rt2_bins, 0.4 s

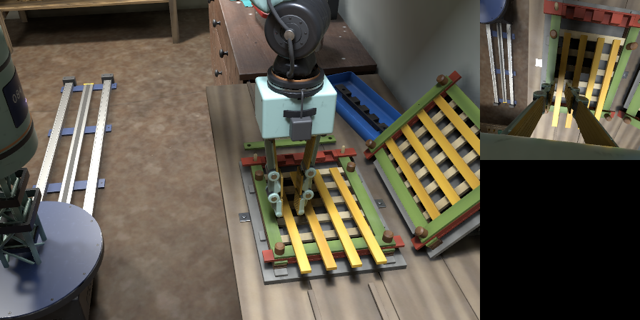R 739 -496 72, 0 -8 -100, 100 0 0, 28. Camera 563 -1142 706, 10 77 -63, 99 -13 -1

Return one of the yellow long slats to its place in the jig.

0 128 127 124 128 128 129 215
